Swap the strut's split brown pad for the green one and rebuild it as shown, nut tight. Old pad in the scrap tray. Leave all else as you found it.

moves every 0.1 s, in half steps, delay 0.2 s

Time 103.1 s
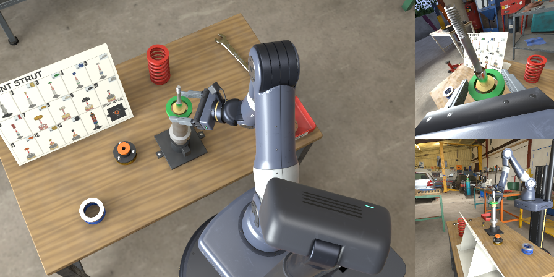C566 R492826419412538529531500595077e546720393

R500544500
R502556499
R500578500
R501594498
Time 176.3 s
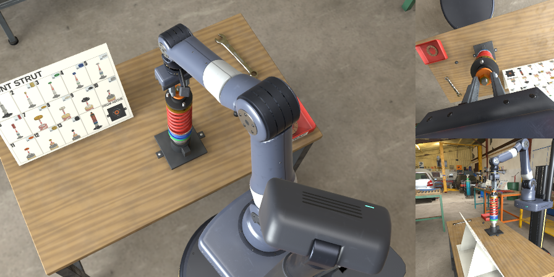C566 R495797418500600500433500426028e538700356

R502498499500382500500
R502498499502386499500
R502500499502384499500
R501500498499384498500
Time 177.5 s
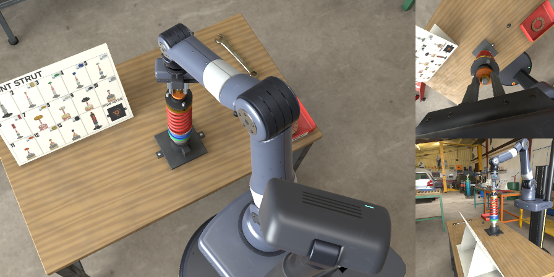C566 R495797418500600500599500514028e538700356

hold
R502498499500500500472
hold
hold
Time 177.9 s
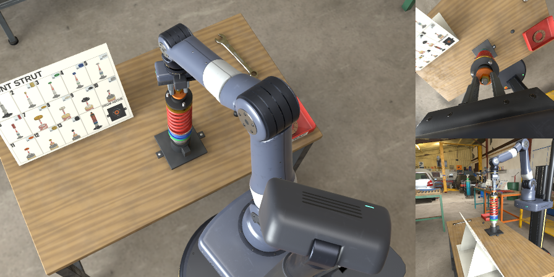C566 R495797418500600499598500518027e538701357

R500500500
R500500500501508502500
R500500500501548502500
R500500500500590500500
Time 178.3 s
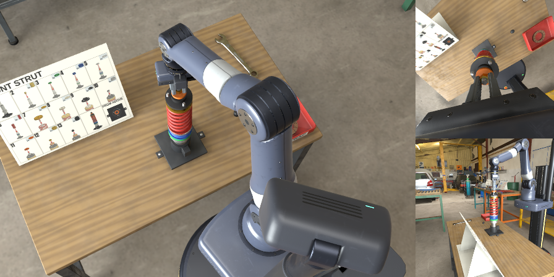C566 R495797418500600500599500516018e538700356

R500500500500610500500
R500500500501614502500
R500500500501614502500
R502500499500612500500
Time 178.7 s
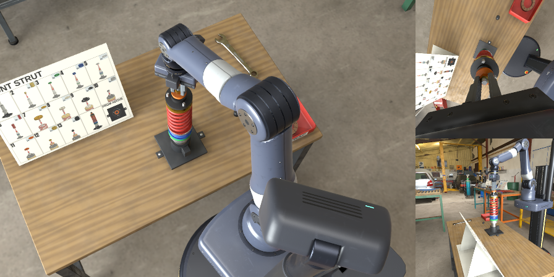C566 R495797418500600500583500444018e538700356

R502500499501612502500
R502500499501614502500
R501500498500614500500
R501500498501616502500
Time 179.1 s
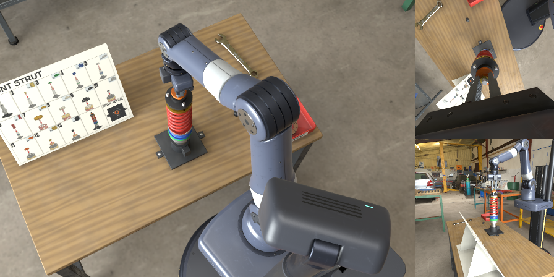C566 R495797418500600500513500401018e538700357

R501500498501614502500
R501500498500614500500
R501500498501614502500
R501500498501614502500
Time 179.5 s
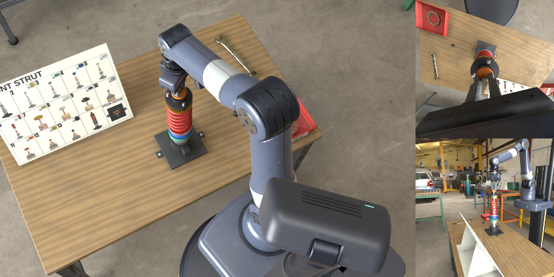C566 R495797418500600500426500433018e538701357

R501500498500614500500
R501500496501612502500
R501500496501602502500
R501500496500586500500
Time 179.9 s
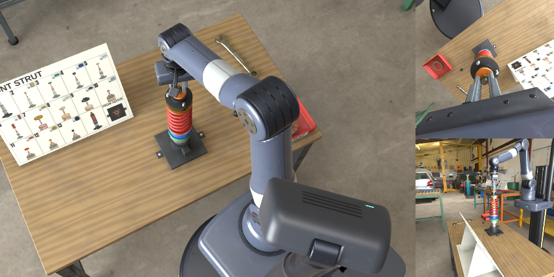C566 R495797418500600500400500501018e538701357

R499500496500570500500
R499500496501558502500
R499500496501550502500
R499500496501544502500
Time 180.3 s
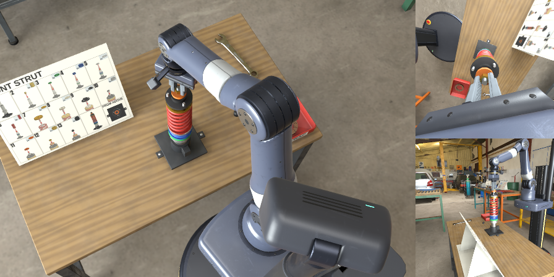C566 R495797418501600500415500553018e538701357

R499500496498538501500
R499500496498536501500
R499500496501536502500
R499500496501532502500
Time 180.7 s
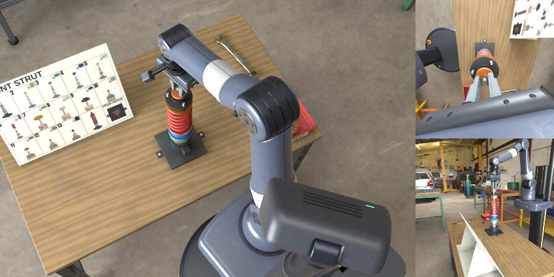C566 R495797418501600500435500576018e538701357

R499500496498522501500
hold
hold
R500500500500500500500
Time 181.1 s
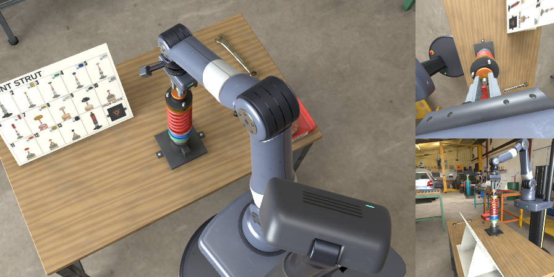C566 R495797418501600500443501582018e538701357

hold
hold
hold
R500500500500500500500
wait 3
R500500500500502500512
hold
hold
R502498499
